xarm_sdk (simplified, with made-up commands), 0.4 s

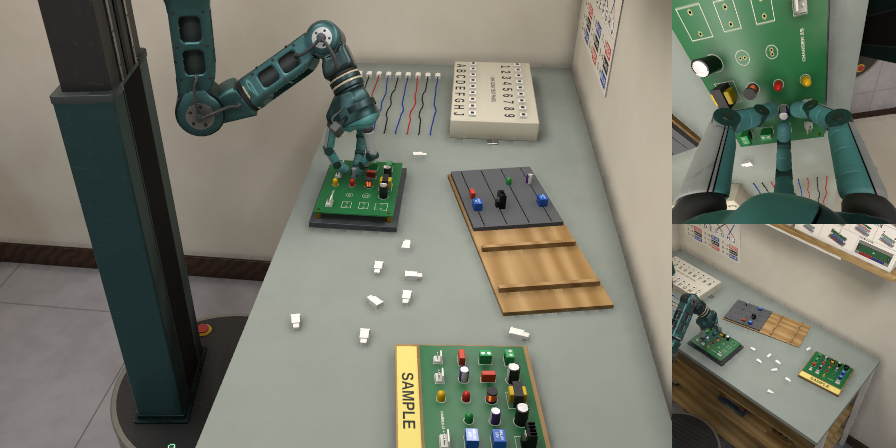R 340 -21 55, 0 1 -100, -66 75 1, 19, tips 0 -17 152, 15 9 152, -16 9 152. Base. Camera 357 -1232 715, -4 84 -55, 100 2 -4
arm.set_servo_cartesian([339.7, -20.6, 55.0, 179.7, 0.1, -138.4])
arm.set_gripper_position(107)
arm.move_thumb(0.0, -17.3, 151.8)
arm.move_index(15.1, 8.7, 152.1)
arm.move_middle(-15.7, 9.1, 152.3)
base.move(0.0, 0.0, 0.0)

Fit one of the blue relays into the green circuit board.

arm.set_servo_cartesian([353.5, -23.9, 85.0, 179.8, 0.2, -137.4])
arm.set_gripper_position(125)
arm.move_thumb(0.0, -18.6, 151.8)
arm.move_index(16.6, 9.4, 152.2)
arm.move_middle(-16.8, 10.0, 152.3)
